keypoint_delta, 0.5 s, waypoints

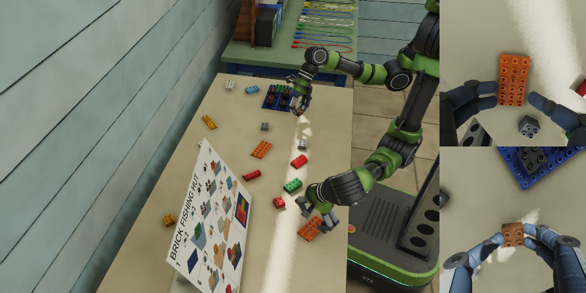R 295 922 1227, 0 100 1, 73 -1 68, 26, tips 0 -21 144, 12 22 146, -12 22 146. L 256 948 674, 0 100 0, -68 0 73, 38, tips 0 28 130, 12 -27 131, -12 -27 131. Base. Camera 1724, -3 67 74, 100 4 0

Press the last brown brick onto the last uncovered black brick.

R455495594526501510479499506t500520492i500482494m500482494 L500500500503500497496500504t500500500i500500500m500500500 B500500500
